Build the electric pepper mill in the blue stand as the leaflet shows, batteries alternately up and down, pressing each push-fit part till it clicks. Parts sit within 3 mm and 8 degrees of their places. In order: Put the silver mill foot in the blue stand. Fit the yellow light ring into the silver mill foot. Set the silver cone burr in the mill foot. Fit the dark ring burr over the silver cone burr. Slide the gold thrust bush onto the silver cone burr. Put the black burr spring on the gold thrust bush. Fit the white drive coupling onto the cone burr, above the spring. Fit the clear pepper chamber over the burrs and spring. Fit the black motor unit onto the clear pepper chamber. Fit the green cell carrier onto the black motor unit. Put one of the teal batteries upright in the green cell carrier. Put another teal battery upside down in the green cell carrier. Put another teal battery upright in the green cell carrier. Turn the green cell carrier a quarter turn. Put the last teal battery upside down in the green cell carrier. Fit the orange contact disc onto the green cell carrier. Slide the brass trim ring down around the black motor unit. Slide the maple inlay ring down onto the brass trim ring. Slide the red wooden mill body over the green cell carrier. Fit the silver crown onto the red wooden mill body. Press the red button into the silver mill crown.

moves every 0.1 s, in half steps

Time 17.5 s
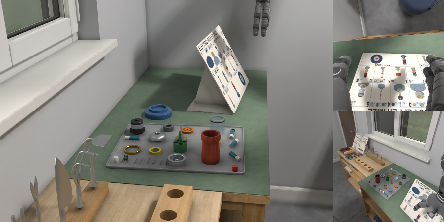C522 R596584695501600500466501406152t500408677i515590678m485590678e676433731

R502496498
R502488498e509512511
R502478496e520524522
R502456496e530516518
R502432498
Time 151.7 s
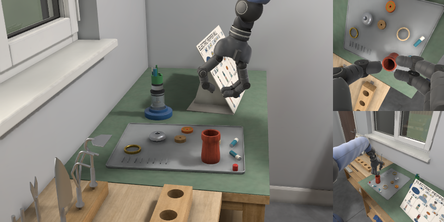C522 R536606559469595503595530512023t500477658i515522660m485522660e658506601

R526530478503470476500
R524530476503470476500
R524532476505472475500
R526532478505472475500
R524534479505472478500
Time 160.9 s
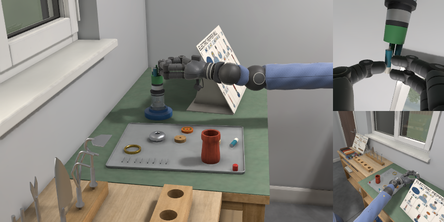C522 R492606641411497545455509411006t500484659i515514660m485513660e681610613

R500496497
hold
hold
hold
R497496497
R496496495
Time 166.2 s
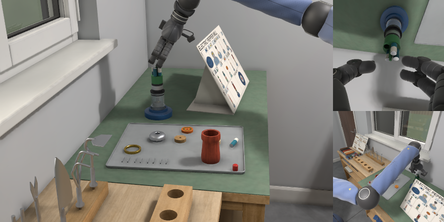C522 R487604644455588513484507402047t500464659i515534660m485534660e627562616

R500496500497498487500e464452486
R502494499497500487500e467454486
R502494499497500490500e470454486
R500496500498500491500e471454485
R501496502498500491500e469462485
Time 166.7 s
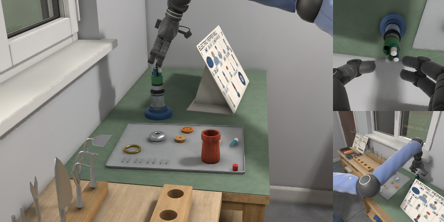C522 R487604644465593510485505401047t500464659i515534660m485534660e621549613

R502494499498500491500e469466485
R503496500498500491500e464462483
R502496499497498490500e460460479
R502494499497498490500e462464477
R502494499498500491500e461470479
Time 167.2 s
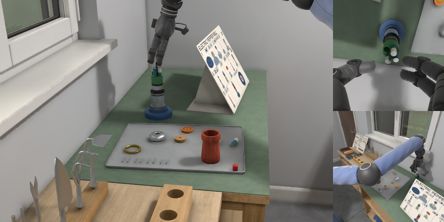C522 R487604644474596507486503401047t500464659i515534660m485534660e614537608

R502494499498500491500e459472477
R502494499498500491500e458470476
R502494499498500491500e454472474
R502494499498500491500e452474472
R502494499498500491500
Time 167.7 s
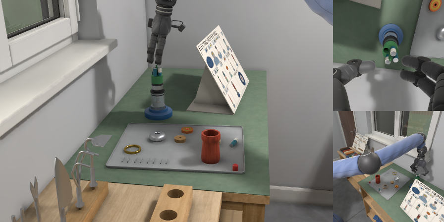C522 R487603644483598505486502401047t500464659i515534660m485534660e605527602

R504494499498500491500e451478471
R504496499498500489500
R503492497498500489500e439480460
R502496496497500490500e442482460
R504494499498502491500e442484460
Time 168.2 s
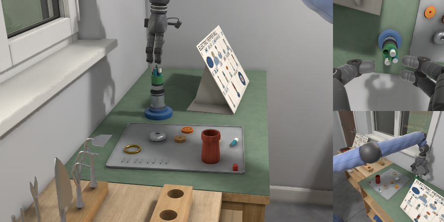C522 R487602644493600502486501401047t500464659i515534660m485534660e593519593

R503494497498502491500
R502498496498500491500e435498458
R502508496498500491500
R503510497498500494500e455508472
hold
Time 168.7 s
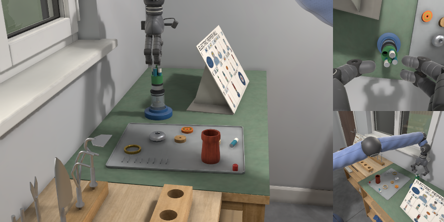C522 R487604644500600500485500401047t500464659i515534660m485534660e582516584

hold
hold
hold
R503514495e483512496
R503532495e490510498
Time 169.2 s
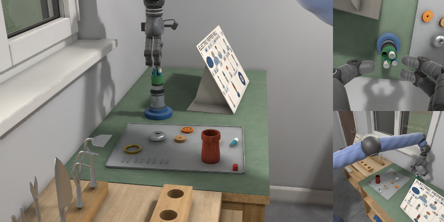C522 R487606643500600500485500401047t500464659i515534660m485534660e582516584

R505550496e495512504
R505560496e498516507
R506552498e495518507
R504532499e493516504
R503510497
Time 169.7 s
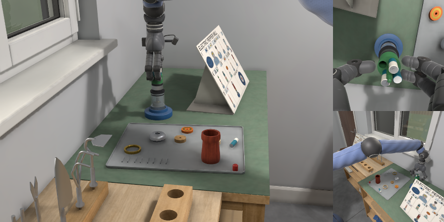C522 R487619643500600500485500401047t500464659i515534660m485534660e584517585

hold
hold
Rt500503500i500496500m500496500
R504498499t500510500i500495500m500495500
Ri500495500m500495500
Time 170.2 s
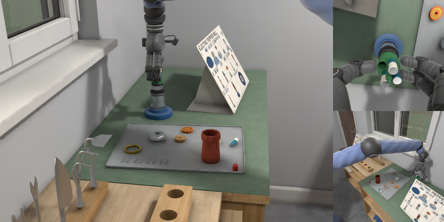C522 R487620643500600500485500401039t500469659i515530660m485531660e585517586

Rt500501500i500495500m500495500
Rt500498500i500499500m500499500
Rt500500499i500498499m500499499
Rt500505498i500498499m500498499
hold
Rt500505498i500497499m500497499
hold
R503496497500502500500
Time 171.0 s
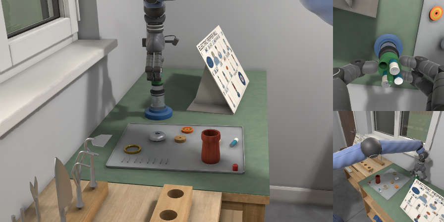C522 R487620643500600500485500401036t500470658i515529660m485528660e585517586

R504496499500518500500m500497499e482506492
R504496499500536500500
R505496496500556500500
R503496497500574500500e487520500
R505496496500582500500e485504492
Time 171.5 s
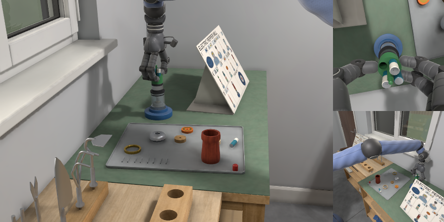C522 R487620643500600500454500411036t500470658i515529660m485528660e585517587

R505494496500582500500e485508495
R505496496500582500500e486516499
R506496498498582501500e486514499
R505496496498582501500e487516500
R505496496500578500500e483510496
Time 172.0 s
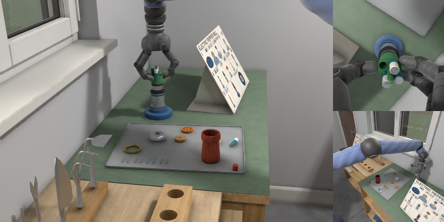C522 R487620643500600500402500478036t500470658i515529660m485528660e585517587

R503496497500564500500e482500489
R502496496500546500500
R503496497500524500500
hold
hold
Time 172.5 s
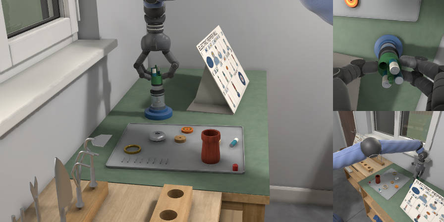C522 R487620643500600500401500514036t500470658i515529660m485528660e585516586

R505496496
Rt500503499
R502494499t500501500i500499500m500499500
R500494497t500499500i500501500m500501500
Rt500498500i500502500m500502500
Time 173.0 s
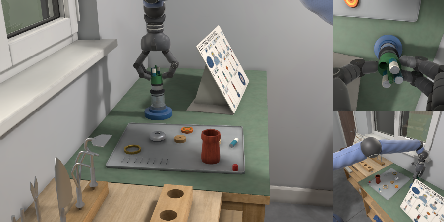C522 R487619643500600500401500514037t500470659i515530661m485529660e584516586

R503492497t500497500i500504500m500504500
R503478500t500496500i500504500m500504500
R502460499
R503430497t500498500e477468464
R505408496m500501500e473450450
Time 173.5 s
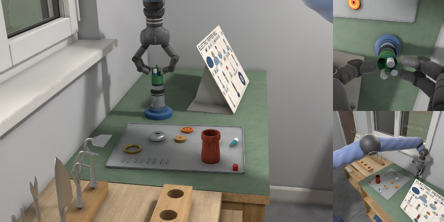C522 R487611643500600500401500514046t500465659i515534661m485533660e584511582

R506412495500498500500e471464454
R505434493500496500500t500503500i500497500m500496500e474484467
R512470490499488498500t500511500i500489500m500489500e490494485
R520494480497478500500m500489500e511490501
R529506470497470500500t500505500i500494500m500495500e526488509
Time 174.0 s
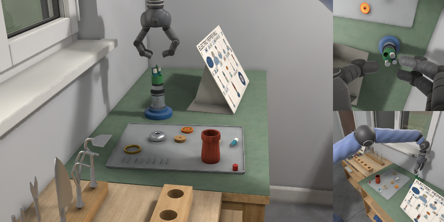C522 R489598640500600499400500504030t500473659i515527661m485526660e585501576

R532506464499466498500t500502500i500496499m500497500
R533506461500464500500
R533510461498464501500t500502500m500498500
R533510461497464500500t500499499m500498499
R531510463499464498500t500502498i500496499m500496499
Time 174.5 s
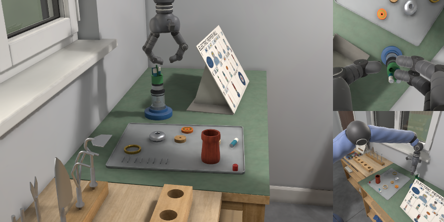C522 R497601630501600498404500471025t500475659i515523660m485522660e598494579

R533512461499462498500t500500499i500499500m500499500
R534512463497462500500t500504499i500497499m500497499
R534512463498464501500t500501501i500501500m500502500
R534514463498464501500
R536514462498464501500m500502501e520486499
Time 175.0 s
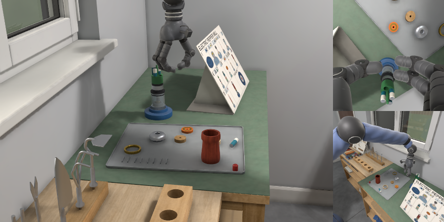C522 R506606620501600498421500439021t500477658i515521659m485521659e608488579

R536514462498464501500i500501501
R536516462497464500500
R534516463497462500500
R534518463498462501500
R536520462500464500500
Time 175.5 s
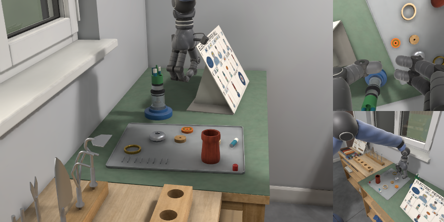C522 R515612610502600497447499415023t500477658i515522660m485522660e616483578

R536518462498464501500
R536520462498464501500
R537522463498464501500
R536522462498462501500
R536522462500464500500
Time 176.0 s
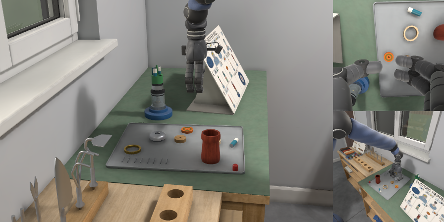C522 R524618600502600497480498402023t500477658i515522660m485522660e622479577

R536524462500464500500
R536526462497464500500
R534526463498464501500e499496496
R535526464498462501500
R537526463498462501500
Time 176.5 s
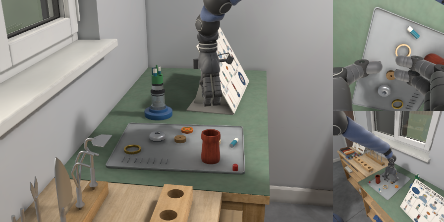C522 R533626589502600498516497401023t500477658i515522660m485522660e625476575

R537528460498464501500e503508510
R536530462500464500500e513524528
R537530463500464500500e511526528
R537530463497464500500
R536530462498464501500
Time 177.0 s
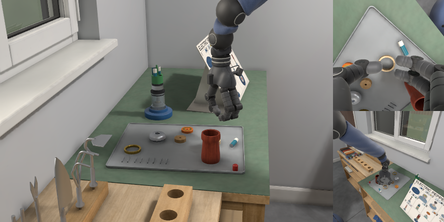C522 R542635579503600498549496413023t500477658i515522660m485522660e628478578

R536530462500464500500
R535528464500466500500
R531526468498472501500
R521524479498482501500
R512522490500490500500
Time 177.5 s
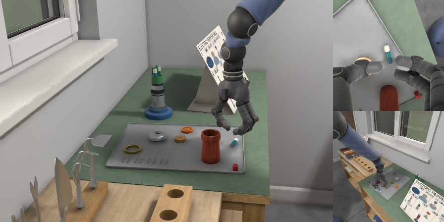C522 R550644571503600498571497430023t500477658i515522660m485522660e628479578

R505512496
R502502499500498500500
hold
hold
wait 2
R503496500
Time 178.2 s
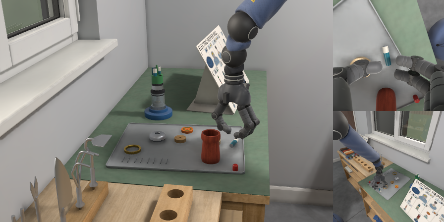C522 R551646570503600498573497432023t500477658i515522660m485522660e626480579

R504496502
hold
hold
hold
R503506497
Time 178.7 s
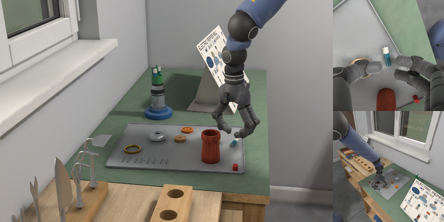C522 R551646571503600498573497432023t500477658i515522660m485522660e627480579

R503518497500502500500
R503530497
R503536497
R503530497
R502518499
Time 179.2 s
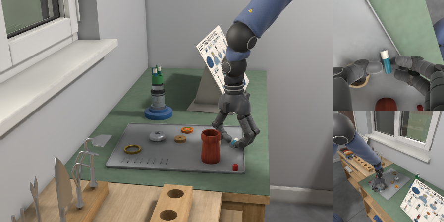C522 R551655570503600498572496431023t500477658i515522660m485522660e622485582

R503506500
R503500500
Rt500504500i500497501m500496500
Rt500505500i500496501m500495500
Ri500496501m500495500
